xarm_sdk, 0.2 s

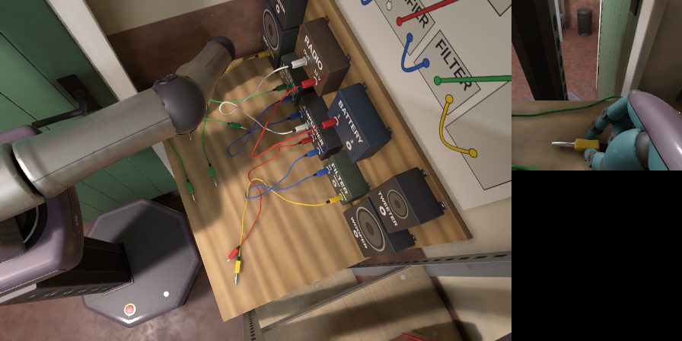R 409 224 15, -18 -51 -84, -94 34 0, 0, tips 14 35 124, 22 56 126, 6 43 70, -10 41 62, -21 39 56. Base. Camera 404 -233 892, 15 27 -95, 92 -38 4
arm.set_servo_cartesian([408.8, 224.2, 15.2, -179.7, -33.0, -110.0])
arm.set_gripper_position(0)
arm.move_thumb(13.6, 35.5, 123.6)
arm.move_index(21.9, 56.2, 125.5)
arm.move_middle(6.5, 43.3, 70.0)
arm.move_ring(-9.6, 40.5, 62.5)
arm.move_little(-20.6, 39.3, 56.0)
base.move(0.0, 0.0, 0.0)

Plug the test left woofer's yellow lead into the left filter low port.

arm.set_servo_cartesian([410.4, 228.2, 38.4, -179.9, -33.0, -109.9])
arm.move_thumb(17.6, 51.5, 117.6)
arm.move_index(18.9, 38.2, 117.5)
arm.move_middle(6.5, 43.3, 67.0)
arm.move_ring(-9.6, 40.5, 59.5)
arm.move_little(-19.8, 38.7, 54.6)
base.move(0.2, 0.1, 0.0)
